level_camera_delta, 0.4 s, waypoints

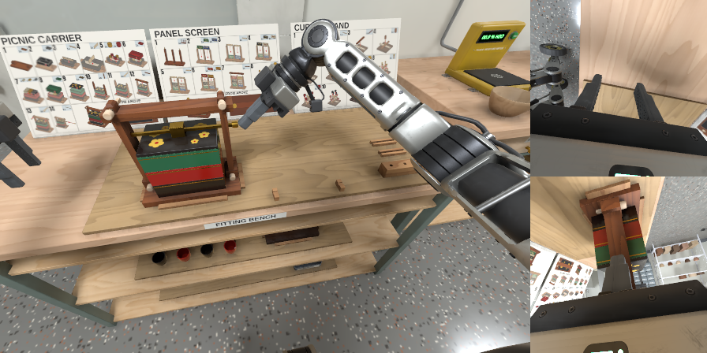R -44 268 426, -70 70 -13, 18 0 -98, 0. L -488 314 319, 0 100 0, -17 0 98, 52. Base. Head -10 46. Camera 447, 0 72 69, 100 0 0

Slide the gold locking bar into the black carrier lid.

R487500498500500500500 L500500500 B500500500 E500500
